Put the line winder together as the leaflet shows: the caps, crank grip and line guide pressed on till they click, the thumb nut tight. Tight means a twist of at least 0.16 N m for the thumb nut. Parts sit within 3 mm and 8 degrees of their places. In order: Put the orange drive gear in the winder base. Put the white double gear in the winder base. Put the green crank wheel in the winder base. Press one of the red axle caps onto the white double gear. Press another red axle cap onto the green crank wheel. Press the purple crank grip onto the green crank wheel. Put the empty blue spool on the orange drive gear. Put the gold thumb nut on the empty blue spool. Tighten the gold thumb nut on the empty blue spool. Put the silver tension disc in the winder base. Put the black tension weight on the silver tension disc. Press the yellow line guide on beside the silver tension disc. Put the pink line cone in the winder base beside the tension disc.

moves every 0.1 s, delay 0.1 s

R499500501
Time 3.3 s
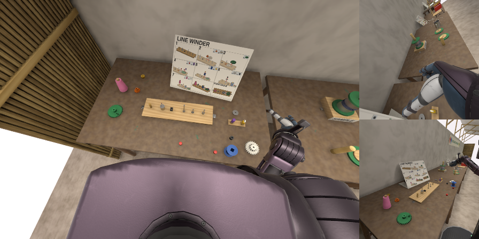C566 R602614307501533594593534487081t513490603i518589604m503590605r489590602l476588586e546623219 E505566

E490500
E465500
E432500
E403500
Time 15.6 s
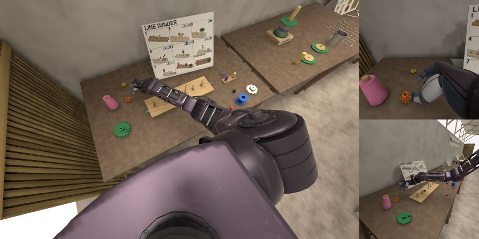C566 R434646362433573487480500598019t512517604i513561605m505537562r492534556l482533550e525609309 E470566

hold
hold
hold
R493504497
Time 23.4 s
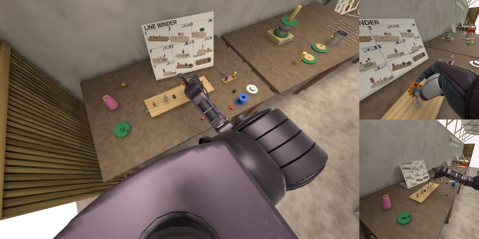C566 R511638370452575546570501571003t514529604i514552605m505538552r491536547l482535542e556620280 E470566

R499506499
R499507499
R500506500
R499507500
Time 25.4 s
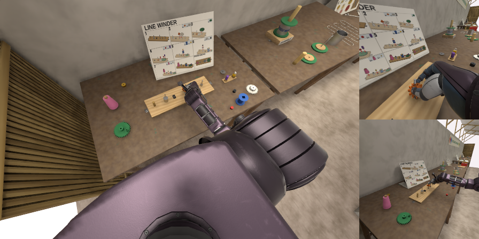C566 R511650370452575546570501571003t514529604i514552605m505538552r491536547l482535542e554621277 E470566

R499506499
R499506499
R499505499
R500506499
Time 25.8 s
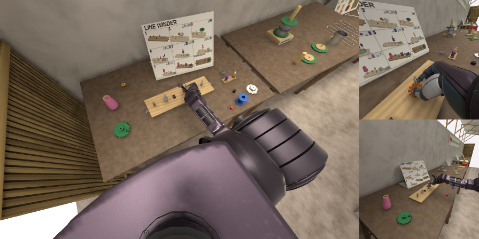C566 R511653370452575546570501571003t514529604i514552605m505538552r491536547l482535542e553622276 E470566

R500506499
R499506499
R499506499e502499501
R499505499
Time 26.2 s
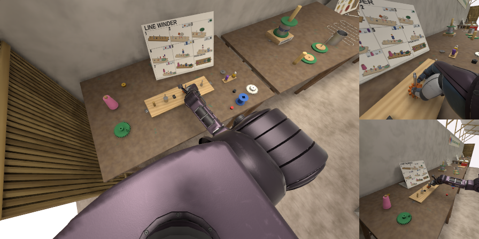C566 R511656370452575546570501571003t514529604i514552605m505538552r491536547l482535542e553622276 E470566

R499504499
R499502499
R499501499
hold
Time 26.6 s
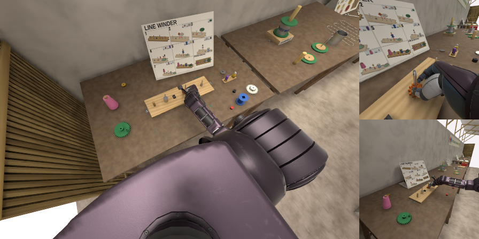C566 R511657370452575546570501571003t514529604i514552605m505538552r491536547l482535542e553622276 E470566

hold
Rt501513496i501485495
R499499499t500506498i500493498
Rt500499500i500501500
R500499499t500497500i501503500
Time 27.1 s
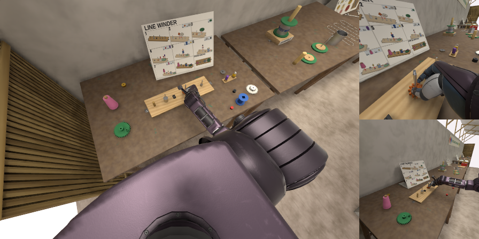C566 R511657370452575546570501571005t513528604i513553605m505538552r491536547l482535542e553622276 E470566

R500499499t501496500i501504500
Rt500491500i500507500m500499503r500500501l500499501
Ri499505500m500500505r500500503l500498504
Rt499494500m500500506r500499503l500499503
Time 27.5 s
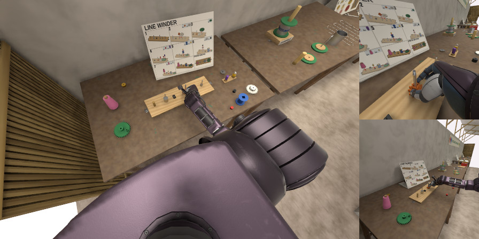C566 R511657370452575546570501571015t514521604i514560605m505537555r491536548l481534544e553622276 E470566

Rm500500505r500498505l501499505
R500494499m500500504r500499503
R502486497m500499504r500500503l500500502
R511481497r500500502l500500501
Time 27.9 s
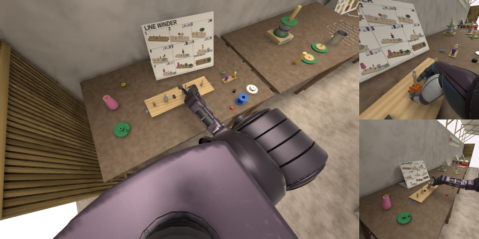C566 R511655370452575546570501571018t513518604i513561605m505537560r491534553l482533548e553622276 E470566

R524481498499501499500l500500501
R538482500498503498500
R548482501497504497500r500500501e534486501
R554483502497505496500l500500501e537483501
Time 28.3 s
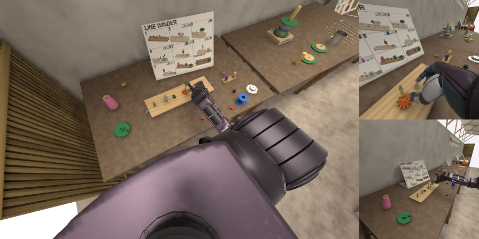C566 R522648369455577545572501570018t513518604i513561605m505536562r492534554l482533549e560620276 E470566

R556484502496506496500e537481500
R556487501496506496500i499500500r500499501e533481499
R557490501496506496500e532480498
R557492502496506496500e529480498
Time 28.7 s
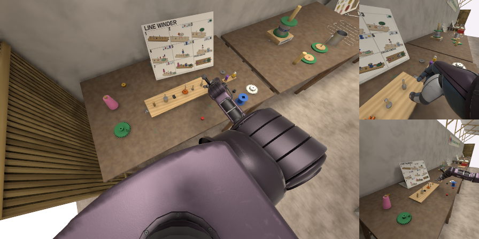C566 R544643370462581545577501564018t513518604i513561605m505536562r492534555l482533550e574613276 E470566

R558494502495507496500e527480499
R558496502495507496500e524480499
R558499502495507496500e521481500
R558500502495507496500e519482501
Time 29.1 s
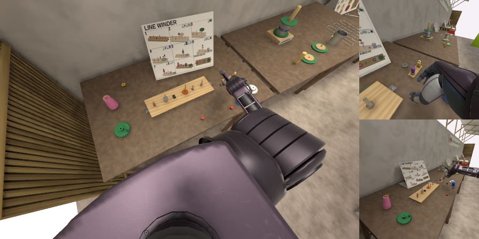C566 R569641371470586542583501556018t513518604i512561605m506536562r492533556l482533550e586603275 E470566

R559501501495507496500e517482502
R558502502495507496500e515483504
R558503502495507496500e513483506
R556505502495506496500
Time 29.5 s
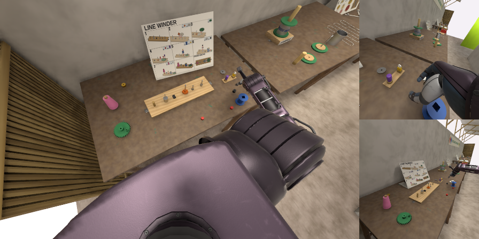C566 R589642371477589539587501550018t513518604i512561605m506536562r492533556l482533550e591598275 E470566

R555506501496506497500
R550507500496505497500
R545507500497504498500
R538506501497503498500
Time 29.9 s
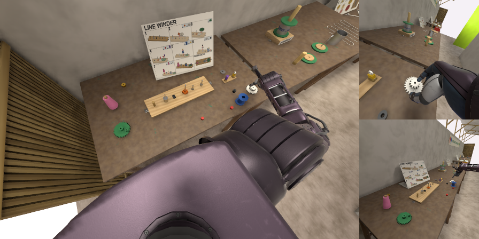C566 R610645372482592535590501544018t513518604i512561605m506536562r492533556l482533550e594593278 E470566

R532506501498503498500
R521507502
R510510502
R502509502
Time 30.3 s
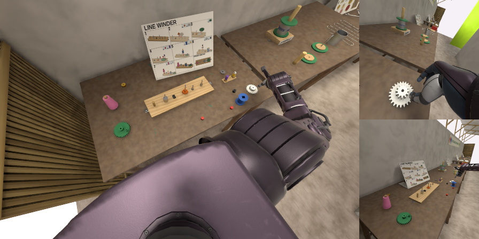C566 R622648372485593533591500541018t513518604i512561605m506536562r492533556l482533550e595590282 E470566

hold
hold
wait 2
Rt499496501i501505501m499500504
Rt499487502i500514501m499506521
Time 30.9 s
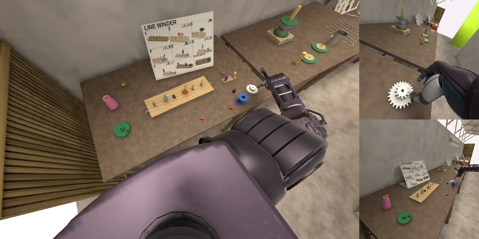C566 R622650373485593534591500541018t513518604i512561605m506536562r492533556l482533550e594591284 E470566

Rt500478500i505523500m498527538
Rt500476498i505521498m501548537
Rm504547522
Ri503506498m500531505
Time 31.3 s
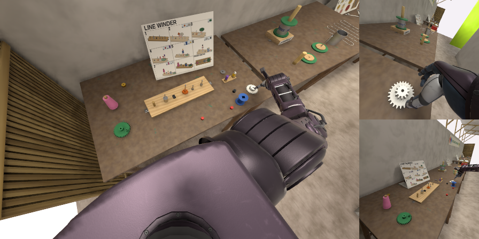C566 R622650373485593534591500541069t513495605i517585605m505569604r492533556l482533550e594591284 E470566

hold
hold
Ri501501500m500502500
R498500501t500509501i500493501m500493500
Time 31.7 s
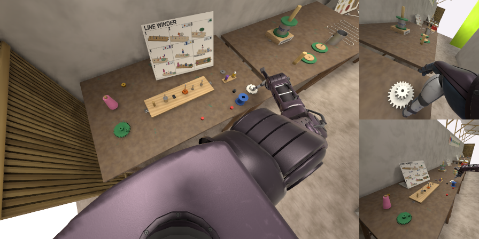C566 R622650373485593534591500541081t512490603i520589604m505589605r492533556l482533550e594591284 E470566

R496502504500499500500t500516501i500483501m500487500
R494505508499498500500e496498512
R493507511499496500500t500511500i500489500m500488500
R493509511500495500500m500495500
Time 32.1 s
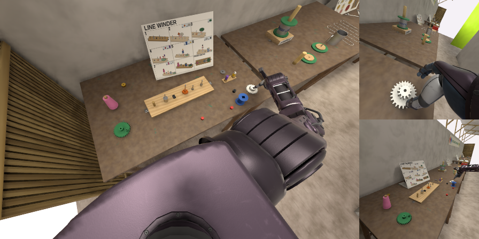C566 R620652376484593532590500543056t512506604i520572605m505576605r492533556l482533550e592591287 E470566

R493511509500495500500m500495500
R494513506500496500500t500505500i500498500m500499500
R496513504500497500500t500509500i500496500m500497500r500501498l501500499
R497514502500497500500t500499500i500499500r500501500l501499500
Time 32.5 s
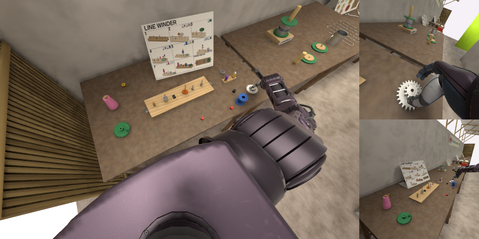C566 R619656378482593532588500548048t512510605i520570605m505572605r492533556l482533550e590592290 E470566

R498513501t500497500i500501500
R498511501r500500501
R498508500
R498506500
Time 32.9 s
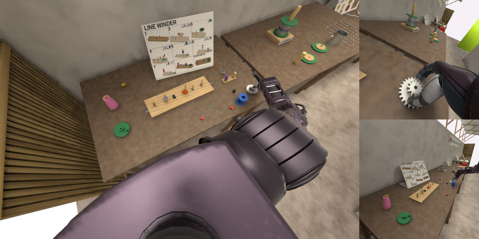C566 R618661379482593531587501550048t512509605i520570605m505570605r492534556l482532550e587594294 E470566

hold
hold
hold
Rt500505500i500495500m500495500
hold
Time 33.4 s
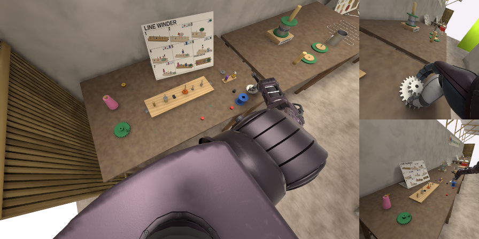C566 R618662379482593531587500550047t512510605i520569605m505569605r492534556l482532550e585595295 E470566

Rt500505500i500495500m500495500
Rt500504500i500495500m500495500
Rt500504500i500495500m500495500
Rt500499500m500501500
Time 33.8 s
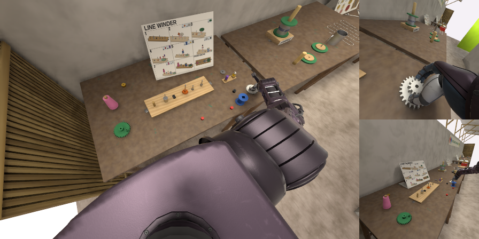C566 R618662379482593531587500550037t512514605i520563605m505563605r492534556l482532550e585595295 E470566

Rt501505499i500499500m500499499
Rt501514497i500496499m500495498r500500498l500500498
Rt502517497i499495499m500493498
Rt501512498m500495499r500500497l501500498
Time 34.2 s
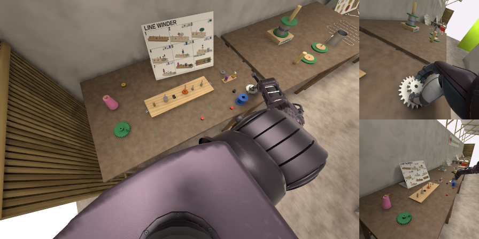C566 R618662379482593531587500550033t513517604i520563605m505562605r492534555l482532549e585595295 E470566

Rt501512498i499492499m500494499l501500498
Rr500500498
Rt501514497i500490498m500492498r500500498l500500498
Rr500500498l500500498
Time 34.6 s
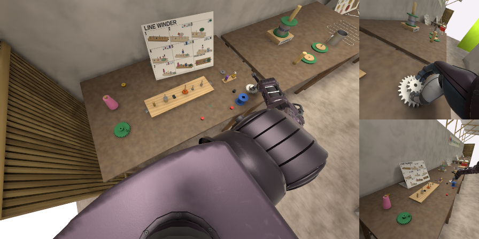C566 R618662379482593531587500550030t513518604i519561605m505560605r492534552l483533547e585595295 E470566

R498496499r500500498
R497490499r500500498l500500498
R492484499500499500500
R483480499500498500500r500501498l500501499
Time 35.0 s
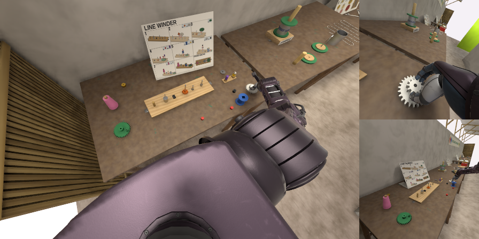C566 R618660379482593531587500550029t513518604i520560605m506560604r492534550l482533545e586594294 E470566

R473477498500496500500
R465474498500494500500
R458472498500492500500t502517496i499491498m499492498r500501499l500501499
R452471499500491500500t502519495i499490498m499491498e510493490
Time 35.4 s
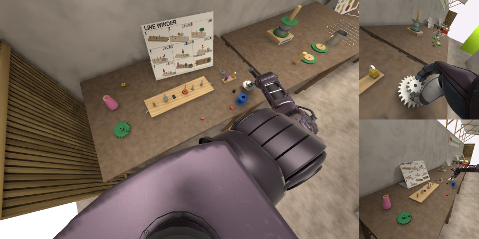C566 R608651379480593530584500555029t513518604i520560605m506560604r492535548l482534544e591593288 E470566

R447473499500489500500t502521494i499489497m499490497e507493494
R442477499500488500500r499501499l500501499e503496498
R440483499500487501500e499500502
R438488499500487501500i499489498e496503506
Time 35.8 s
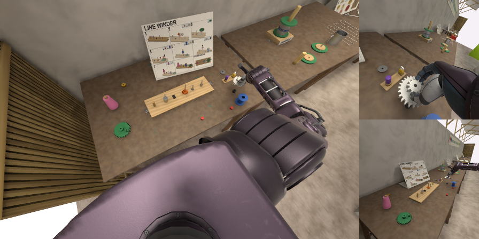C566 R585641378476593527574500567028t513519604i520560605m505559605r491536547l482535542e593592284 E470566

R438492499500487501500
R438495499500487500500
R438497499500487500500
R438499499500487500500
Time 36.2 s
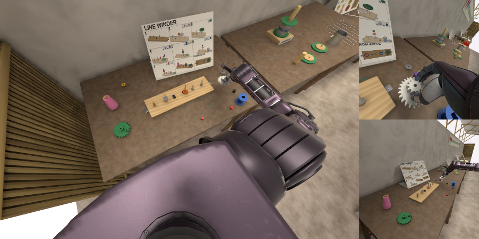C566 R561639378472593522562499579027t513519604i520559605m505560605r491536547l482535542e589595288 E470566

R438500499500488501500
R440502499499489501500e479512516
R444503499500490501500
R451505499500492500500
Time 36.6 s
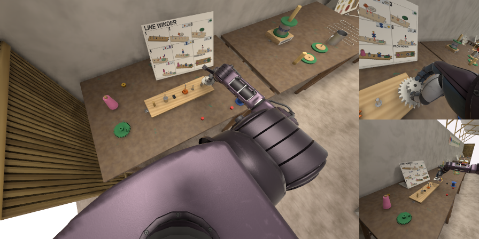C566 R541640377469593518551500586027t513519604i520559605m505560605r491536547l482535542e583599292 E470566

R458508498500494500500
R466511498500495500500t501513497i500494498m500492497
R475513499500496500500
R485513499
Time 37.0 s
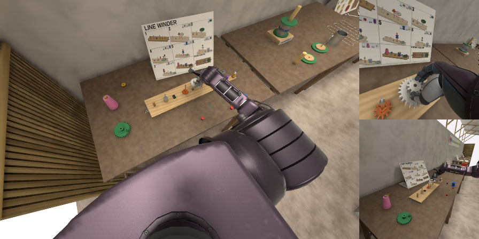C566 R526643377468593515544500590028t513519604i520559605m505560605r491536547l482535542e574604296 E470566

R492510499i499494499
R497506499
hold
hold
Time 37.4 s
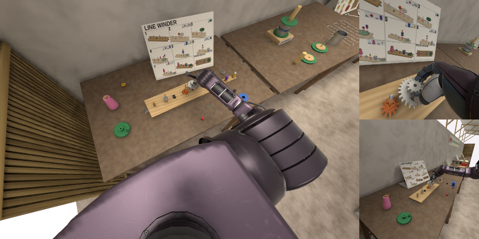C566 R523647377468594515543500590028t513519604i520559605m505560605r491536547l482535542e571606296 E470566

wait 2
R500499499501500501500
R501500499504501503500
R501502499507501505500
R500504498506501505500
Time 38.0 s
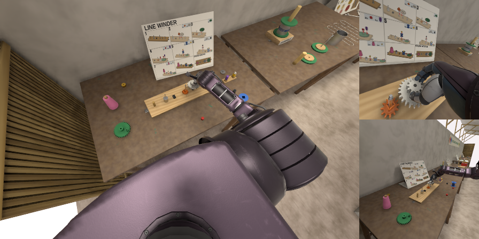C566 R524647377466592518543499590028t513519604i520559605m505560605r491536547l482535542e571607295 E470566

R500505499
R499506500
R499507500
R499506499
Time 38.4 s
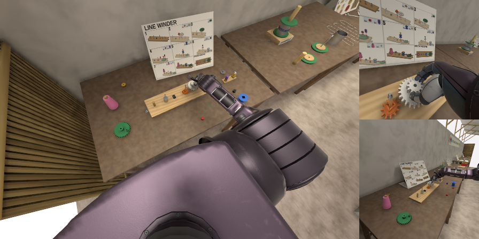C566 R524649377462590522544496590028t513519604i520559605m505560605r491536547l482535542e571608292 E470566

R499506499
R499506499
R499506500
R500506500
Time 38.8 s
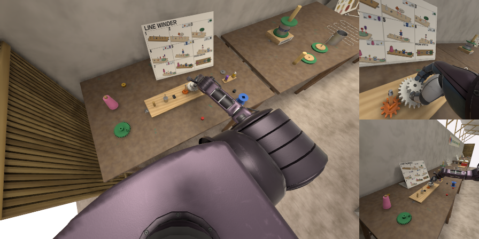C566 R523652377463590522544496590028t513519604i520558605m505560605r491536547l482535542e570609291 E470566

R499506500
R499506500t500515497m500491497
R499506500t500514497m500492497
R499506500i500495499
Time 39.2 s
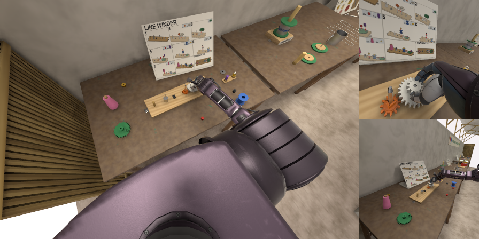C566 R523654377462590522544496590028t512518604i520558605m505560605r491536547l482535542e570610291 E470566

R499506500t502516497i500494499m499490497e500500501
R499506500e500499502
R500504500
R499503500
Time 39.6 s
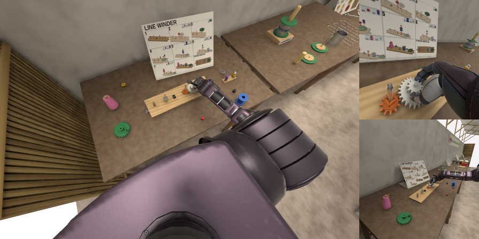C566 R523656377462590522544496590028t512518605i520558605m505559605r491536547l482535542e569610291 E470566

hold
R499501500
Rt502518496i499493499m500490496
Rt502517496i499494499
Rt502519495i499493498m500489496
Rt502522494i499492498m500488495
Rt502517495i499493498m500490496
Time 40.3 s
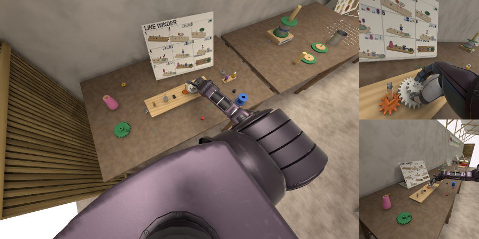C566 R524657377462590522544496590028t512518605i520557605m505559605r491536547l482535542e569610291 E470566

Rt501506499i500498500m500497499
R499499500t500499500i500501500m500501500
Rt500497500i500504500m500503500
Rt500495500i500506500m500505500
Rt500491500i500512500m499510500r500498502l500499503
